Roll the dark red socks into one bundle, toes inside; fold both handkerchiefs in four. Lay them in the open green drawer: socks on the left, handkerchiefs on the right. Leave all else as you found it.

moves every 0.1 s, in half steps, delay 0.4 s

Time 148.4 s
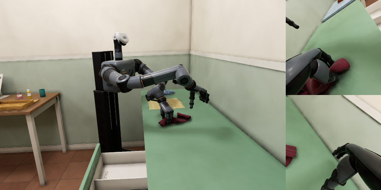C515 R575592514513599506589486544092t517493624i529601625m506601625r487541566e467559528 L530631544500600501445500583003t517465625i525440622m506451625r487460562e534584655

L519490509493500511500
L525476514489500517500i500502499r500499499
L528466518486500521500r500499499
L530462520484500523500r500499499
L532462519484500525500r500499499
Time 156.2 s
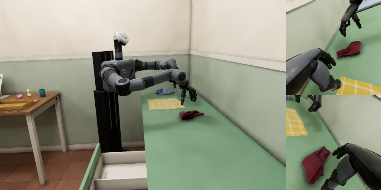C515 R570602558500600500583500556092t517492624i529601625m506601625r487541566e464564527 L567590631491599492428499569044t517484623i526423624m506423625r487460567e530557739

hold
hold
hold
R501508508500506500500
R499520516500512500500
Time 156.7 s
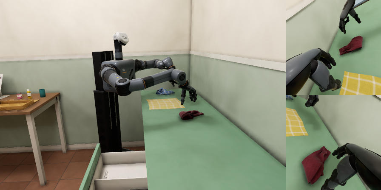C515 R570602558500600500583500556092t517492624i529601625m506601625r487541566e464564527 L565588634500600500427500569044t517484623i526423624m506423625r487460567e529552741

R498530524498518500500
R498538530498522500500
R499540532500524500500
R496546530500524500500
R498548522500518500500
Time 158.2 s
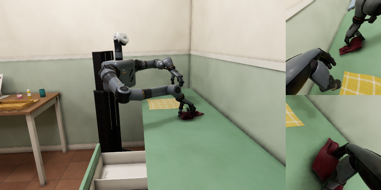C515 R569629569499600500595501532092t517492624i529601625m506601625r487541566e462577531 L565588634500600500427500569044t517484623i526423624m506423625r487460567e529552741

Rt500506500i499494500m500495500
Rt500511500i499489500m500489500
Rt500511500i499489500m500488500
Rt500510500i499489500m500488500
Rt500511500i499488500m500488500
Rt500511500i499489500m500488500
Rt500510500i499489500m500488500
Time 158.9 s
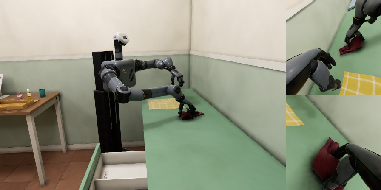C515 R569629569500600500595500532080t517499624i528595625m506596625r487541566e462577531 L565588634500600500427500569044t517484623i526423624m506423625r487460567e529552741

Rt500509500i499488500m500488500
Rt500509500i499495500m500495500
Rt500509500i499494500m500495500
Rt500506499i500494499m500495499r500500499
Rt501514496i499488497m500489497r500500497
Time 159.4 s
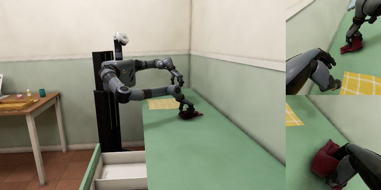C515 R569629569500600500595500532047t517514624i526578625m506577625r487541566e462577531 L565588634500600500427500569044t517484623i526423624m506423625r487460567e529552741

Rt502519494i499486497m500487496
Rt501515496i499490498m500491497r500500497
Rt501509498i499494499m500495499r500500497
Rt501503500i500496499m500498500
Rt500496501i500499500m500501501r500500497
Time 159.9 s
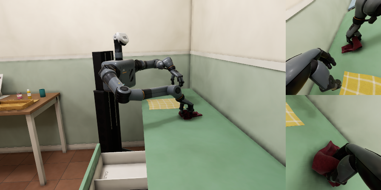C515 R569629569500600500595500532025t517525623i525566624m506566624r487541565e462577531 L565588634500600500427500569044t517484623i526423624m506423625r487460567e529552741

Rt500496501m500501501r500501498
Rm500500501r500500501
R500496500i500499500r500500504
R500480500
R500458500r500500503
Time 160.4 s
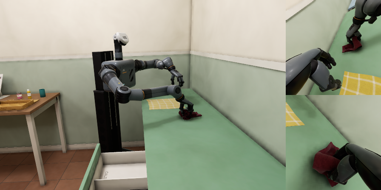C515 R569629569500600500595500532019t517527623i525563624m506562624r487541561e462577531 L565588634500600500427500569044t517484623i526423624m506423625r487460567e529552741

R498438500i500498500
R498426500r500500502
R498416496
R495418484
R490436455500494500500
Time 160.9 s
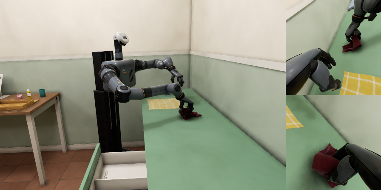C515 R570625569500600500595500532024t516523623i525564625m506563625r487541564e462575530 L565588634500600500427500569044t517484623i526423624m506423625r487460567e529552741

R484460425500490500500
R480484405500488500500
R478500397500488500500
R478504397500488500500e473488486
R480504399500488500500e479488490
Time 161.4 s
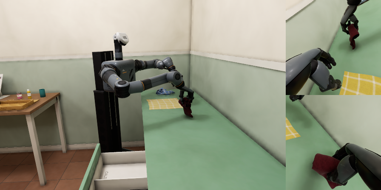C515 R569604564500600500594500534024t516523623i525563625m506563625r487541566e462566526 L565588635500600500427500569044t517484623i526423624m506423625r487460567e529552741

R480504397500488500500e487490493 L500500502
R478506397500488500500e496494496
R480510403500488500500e502496500
R483522415500490502500
R493542444500494500500
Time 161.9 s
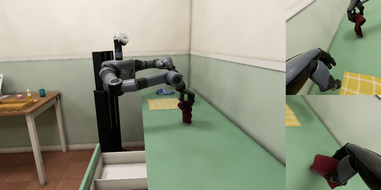C515 R563603537500600500590500544024t516523623i525563625m506563625r487541566e453563522 L565588634500600500427500569044t517484623i526423624m506423625r487460567e529552741

R504562476
R516564501
R529554516
R538542525
R542530527
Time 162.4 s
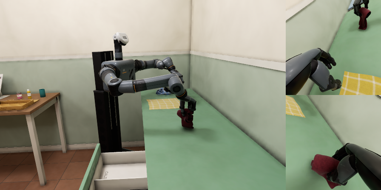C515 R558609513500600500585499553024t516523623i525563625m506563625r487541566e454563522 L565588634500600500427500569044t517484623i526423624m506423625r487460567e529552741

R538522525
R530518520
R517510511t500498500i500505500m500505500
Rt500489501i501515501m500516501r500499501
Rt500484500i502521500m500522500
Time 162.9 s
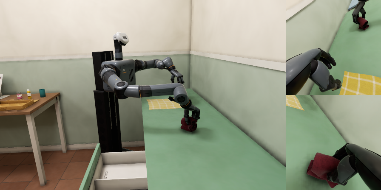C515 R566623517500600500585500553024t516523623i525563625m506563625r487541566e463569528 L565588635500600500427500569044t517484623i526423624m506423625r487460567e529552741

Rt501486499i502517499m500518499
Rt501492499i501510499
hold
Rt500499500
hold
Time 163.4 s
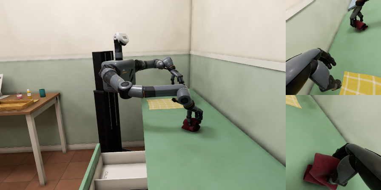C515 R570625519500600500585500553047t516514624i526577626m506577626r487540566e467569531 L565588634500600500427500569044t517484623i526423624m506423625r487460567e529552741

hold
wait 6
R500480500
R500456500
R498436500e495470486
R496430504t500505500i500497500m500497500
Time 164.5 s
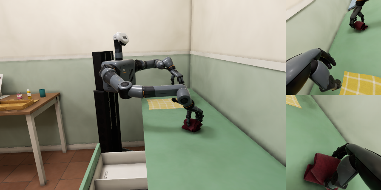C515 R570625519500600500585500553065t517506623i527587625m506587624r487540567e467569531 L565588634500600500427500569044t517484623i526423624m506423625r487460567e529552741

R495438512500508500500t500507500i499492500m500492500
R492456521500516502500i500495500m500495500
R488474527500526502500t500505500i500495500m500495500
R486488531500532502500t500504500i500496500m500496500
R485496535502534502500t500501500i500499500m500499500
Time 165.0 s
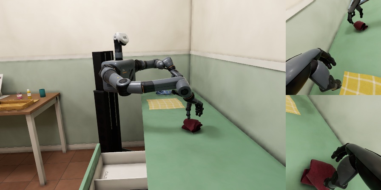C515 R570611520500600500586500552061t517508623i527585625m506585624r487540567e466564528 L565588635500600500427500569044t517484623i526423624m506423625r487460567e529552741

R485498537502536500500t500508500i500496500m500496500r500500499
R483500539500536500500t500501500i500499500m500499500r500501500
R483500539500536500500t500508499i500495499m500495499r500500499
R483500539500536502500t500498500i500501500m500501500r500500501
R483500538500536502500i500501500m500501500e490500497
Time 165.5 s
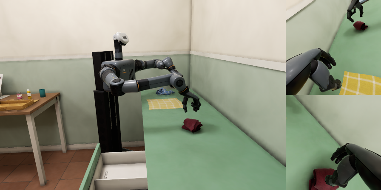C515 R567606528499600500596501527048t517515623i526579625m506579624r487540567e456563523 L565588634500600500427500569044t517484623i526423624m506423625r487460567e529552741

R485500539502536500500e494502498
R485500539502534500500
R485498537500534502500
R487498535500532502500
R488500531500526500500
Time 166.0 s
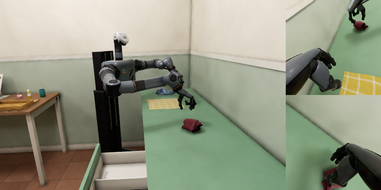C515 R562606539499600500600501493043t517517623i526577625m506577624r487540567e450564521 L565588634500600500427500569044t517484623i526423624m506423625r487460567e529552741

R490500523500522500500
R491500515500516502500
R495500510500510502500
hold
hold
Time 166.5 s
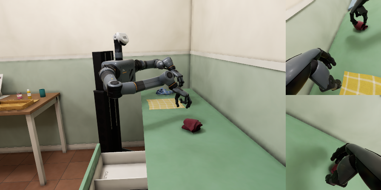C515 R558606549499600501593501464044t517517623i526577625m506577624r487540567e451566522 L565588635500600500427500569044t517484623i526423624m506423625r487460567e529552741

hold
L500500498
L504502496498498502500e506494496
L509506487496494504500e509498491
L514510479495492506500e518506480
L517514468495490508500e526508472
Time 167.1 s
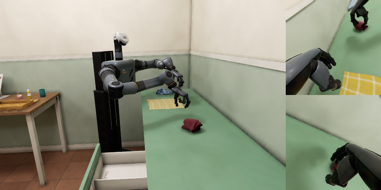C515 R557606550498600501591502458044t517516623i526577625m506577624r487540567e453567523 L565588634500600500427500569044t517484623i526423624m506423625r487460567e529552741

R500500500 L521520460495488508500e531504465
L522526454495486508500e533502461
L524528450497486506500e536496453
L524530448498486504500e538488447
L522534448502486502500e536484445
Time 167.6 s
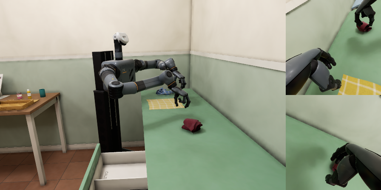C515 R557605550498600501591502458044t517516623i526577625m506577624r487540567e453567523 L568591629494600496423498563044t517484623i526423624m506423625r487460567e533553737

Re498500500 L522530452504486500500e533480441
L525528458504486496500e530476445
Re500498500 L525526466505488494500e524472448
L524520474505490492500e517470457
Re500498498 L522512480505490492500e515474463
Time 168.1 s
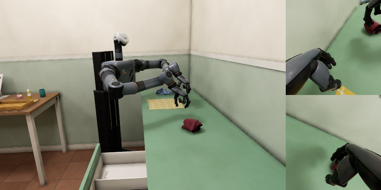C515 R557605550498600501591502458044t517516623i526577625m506577624r487540567e453567523 L574600615490599495415494552044t517484623i526423624m506423625r487460567e543551723

L519506486505494492500e510478469
L513504493503496494500e505482484
L506504498
hold
hold
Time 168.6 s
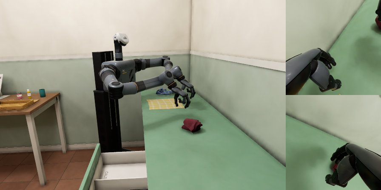C515 R558605550498600501591502458044t517516623i526577625m506577624r487540567e453567523 L582605607496600500410497543044t517484623i526423624m506423625r487460567e549544709

hold
B500500501
B500500508
B500500521
R502500502 L500500504 B500500537
R502498506 B500500550
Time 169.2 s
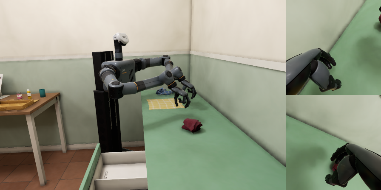C515 R557605550498600501591502458044t517516623i526577625m506577624r487540567e453567523 L583605606498600501409498542044t517484623i526423624m506423625r487460567e549542707

L502500506 B500500561
B500500568
R500500502 B500500571
B500500571
B500500570
